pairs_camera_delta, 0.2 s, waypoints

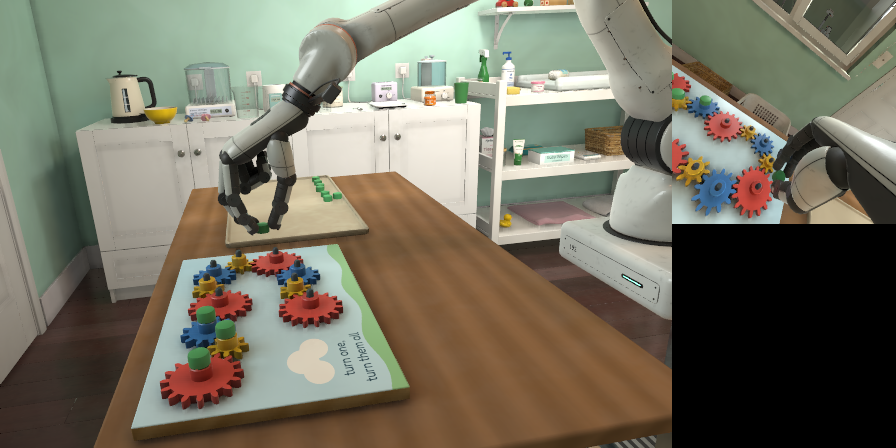R -122 -7 843, 6 95 32, -99 10 -9, 14, tips 21 49 176, 34 84 178, 9 84 178, -14 60 79, -31 59 72. Base. Camera 348, -5 -95 -31

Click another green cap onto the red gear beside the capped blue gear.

position x=-13 y=+17 z=-48 rotation rx=-0.6 ry=-3.0 rz=-0.5 grip=-14 thumb thumb_x=+0 thumb_y=+10 thumb_z=-3 index index_x=-1 index_y=-5 index_z=-2 middle middle_x=+0 middle_y=-4 middle_z=-2 ring ring_x=+0 ring_y=+0 ring_z=+0 little little_x=+1 little_y=+0 little_z=+0 | base forward=+0 left=+0 turn_left=+0.0
